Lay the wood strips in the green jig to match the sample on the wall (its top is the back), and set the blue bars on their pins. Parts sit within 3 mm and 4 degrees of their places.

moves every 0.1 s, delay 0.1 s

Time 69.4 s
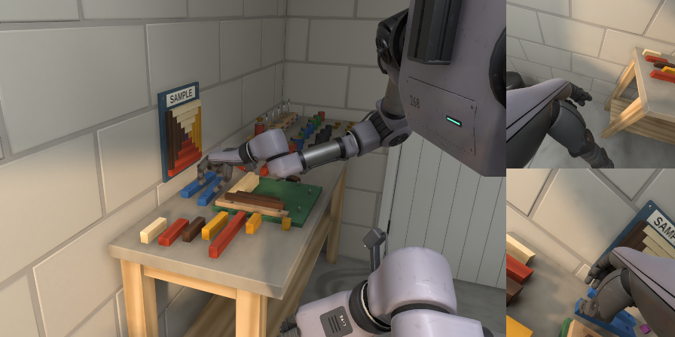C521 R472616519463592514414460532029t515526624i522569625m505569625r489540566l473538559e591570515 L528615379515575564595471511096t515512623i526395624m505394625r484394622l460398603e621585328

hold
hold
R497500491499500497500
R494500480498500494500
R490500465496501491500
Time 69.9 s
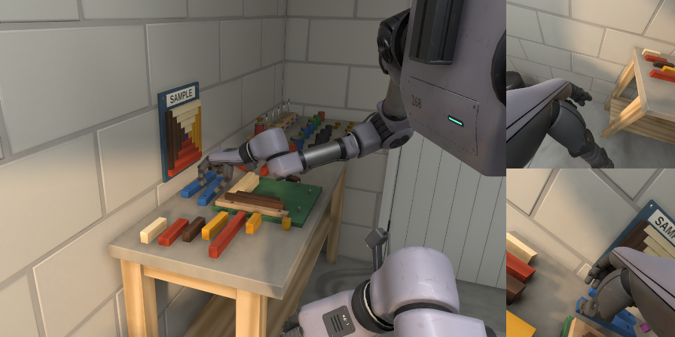C521 R471616515466593513413464533029t515526624i522569625m505569625r489540566l473538559e590574511 L529615379515575564595472511096t515512623i526395624m505394625r484394622l460398603e622585328

R489501456496501488500
R487501450495500486500
R486502450495499486500
R486502451495500486500
R487504453495500486500
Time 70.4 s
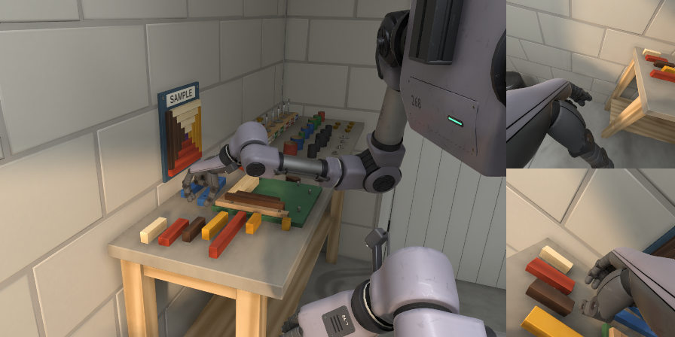C521 R465617491488599505407487535029t515525624i522569625m505569625r489540566l473538559e573594480 L528615379515575564595472511096t515512623i526395624m505394625r484394622l460398603e622585328

R490508462496500489500
R493513474497500492500
R497515487
R499513496
R500508500
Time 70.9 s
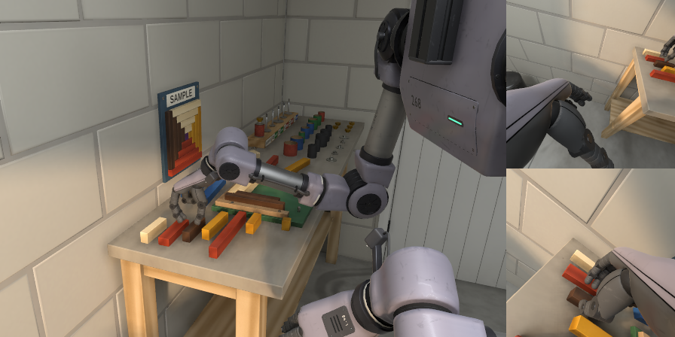C521 R462623479500600500407500536029t515525624i522569625m505569625r489540566l473538559e564597464 L528614379515575564595472511096t515512623i526395624m505394625r484394622l460398603e622585328

R500502500500500500500
R500500500
hold
R500501500
R500505500
R500510500
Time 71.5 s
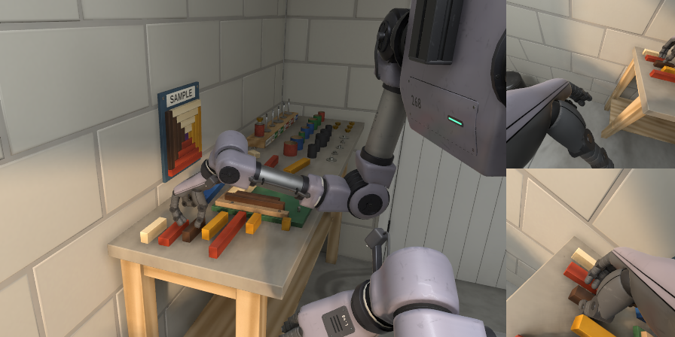C521 R462624479500600500407500536029t515525624i522569625m505569625r489540566l473538559e564597464 L528614379515575564595472511096t515512623i526395624m505394625r484394622l460398603e622585328

R500513500
R500513500
R500509500
hold
hold
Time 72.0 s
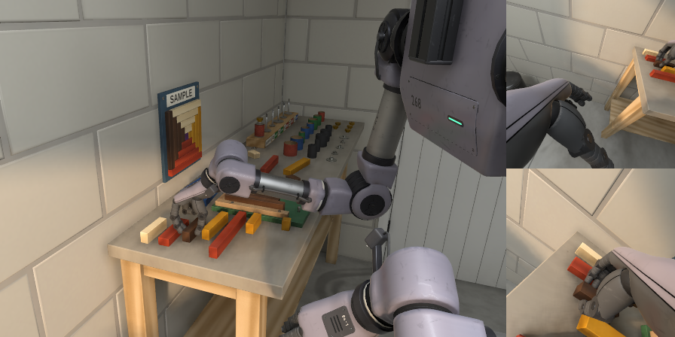C521 R462629479500600500407500536029t515525624i522569625m505569625r489540566l473538559e565597464 L528614379515575564595472511096t515512623i526395624m505394625r484394622l460398603e622585328

hold
R500499501t500502500i500497500m500496500
Rt500504500i500496500m500495500
Ri500496500m500495500
Rt500503500i500496500m500495499
Rt500503500i500496500m500497499
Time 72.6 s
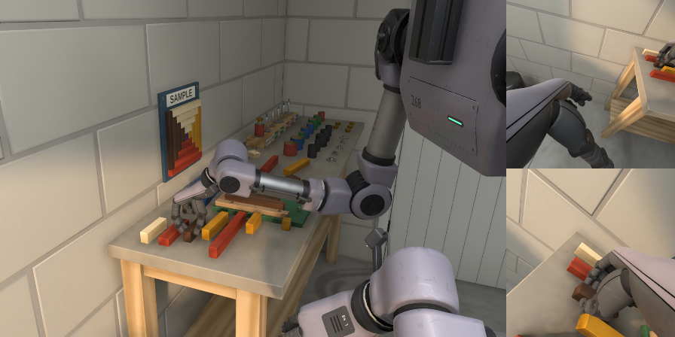C521 R462629479500600500407500536021t515529624i522564625m505564626r489540566l473538559e565597464 L528614379515575564595472511096t515512623i526395624m505394625r484394622l460398603e622585328

Rt500498500i500496500m500500499
Rt500501500i500499500m500499500
Rt500506499i500498499m500497499r500500499
Rt501512497i500497498m500495498r500500497l500500497
Rt501513497i500495499m500494498
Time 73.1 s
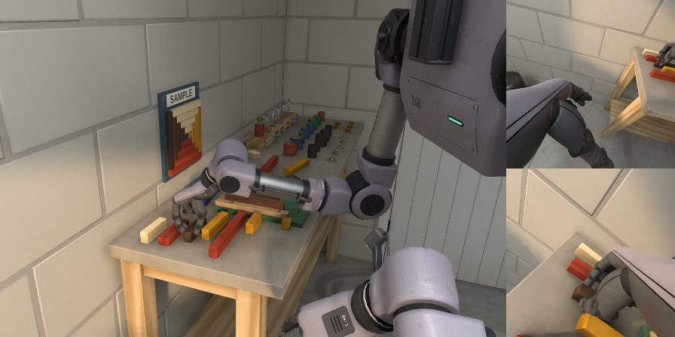C521 R462629479500600500407500536018t515529624i522562625m505562625r489540565l473538558e565597464 L528614379515575564595472511096t515512623i526395624m505394625r484394622l460398603e622585328

Ri500495499r500500497
Ri499494498m500494498r500500497l500500498
R500498500m500493498r500500497l500500498
R501489501500497500500r500500497l500500498
R502478504500493501500
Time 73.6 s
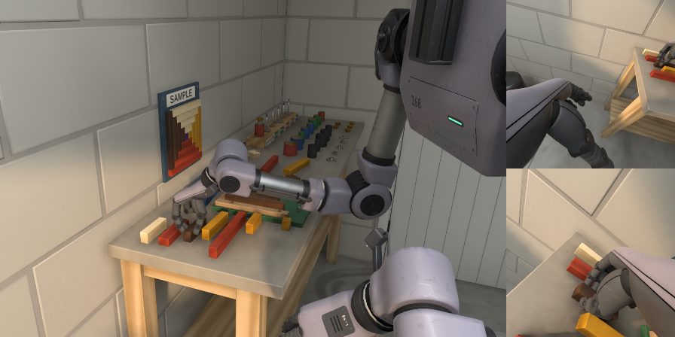C521 R463628479500600500406500534018t515530624i522562625m505562625r489540560l473538554e565597465 L528614379515575564595472511096t515512623i526395624m505394625r484394622l460398603e622585328

R505473509501485503500r500501497l500501498
R508474513501476504500
R511480516501470505500
R512486517500469505500r500501499l500501498
R513491517499470505500
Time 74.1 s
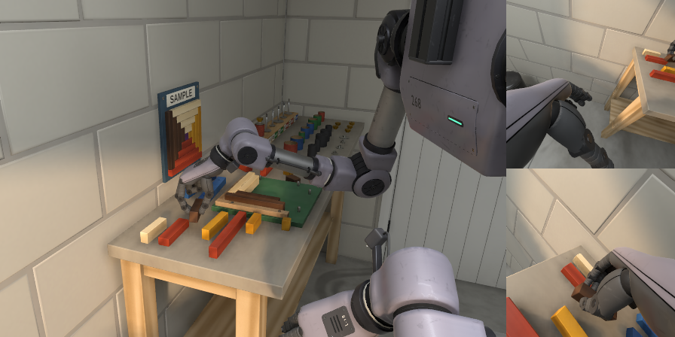C521 R466617485493600501400493494017t515530624i522562625m505562625r488541557l472539552e573589492 L528614379515575564595471511096t515512623i526395624m505394625r484394622l460398603e622585328

R512494517498470505500
R513496519497470506500
R513497520496471506500i500495499m500494497r500501499l500501500
R513497520496474505500
R511496518496478504500
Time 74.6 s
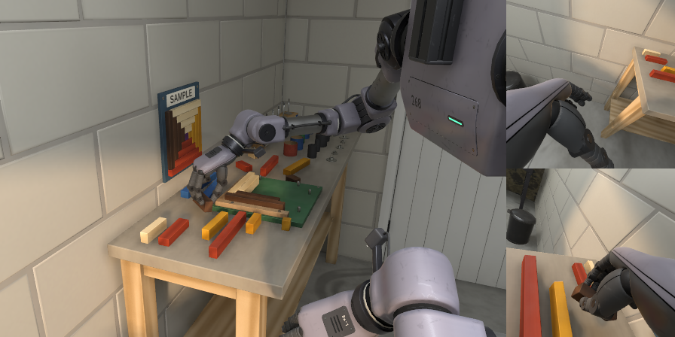C521 R473614494485599491417483447018t515530624i522562625m505562625r488543556l472540551e578557528 L528614379515575564595471511096t515512623i526395624m505394625r484394622l460398603e622585328

R510497518496480504500
R510497519496482504500
R510496519495483503500
R510495519495483503500
R514494525493480504500
